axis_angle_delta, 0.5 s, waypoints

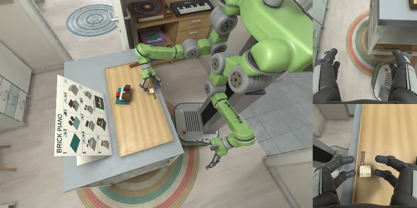R 454 13 51, -21 60 -77, 94 33 0, 43, tips 18 -30 131, 18 30 131, -18 30 131, -18 -30 130. L 168 421 -10, 52 16 -84, 27 -96 -2, 126, tips 18 74 147, 18 -74 147, -18 -74 147, -18 74 147. Base. Camera 451 547 835, -2 -48 -88, -100 4 1

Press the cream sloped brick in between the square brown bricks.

right position: 0.0 0.0 -1.4; gripper: 3.0; thumb: 0.0 0.7 -0.2; index: 0.0 -0.9 -0.3; middle: 0.0 -1.0 -0.3; ring: 0.0 0.9 -0.3
left position: 0.0 0.0 0.0
base: 0.0 0.0 0.0
